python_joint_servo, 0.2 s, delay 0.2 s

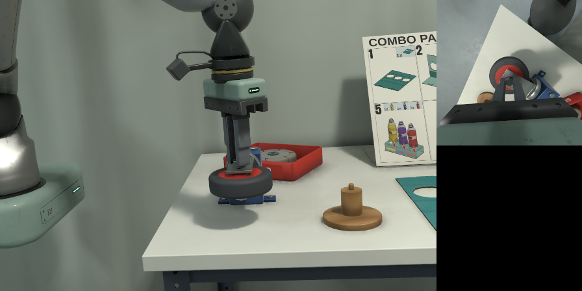R joints 48 32 41 99 -24 58 -35, 532 -161 112, 0 0 -100, -59 81 0, 16. Torso joints 483. Camera 599 -936 304, -12 97 -22, 99 11 -8
arm.servo_j([0.843, 0.563, 0.711, 1.732, -0.424, 1.009, -0.605])
arm.gripper.move(0.016)
torso.move(0.483)

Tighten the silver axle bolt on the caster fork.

arm.servo_j([0.705, 0.513, 0.513, 1.733, -0.293, 0.975, 0.189])
arm.gripper.move(0.000)
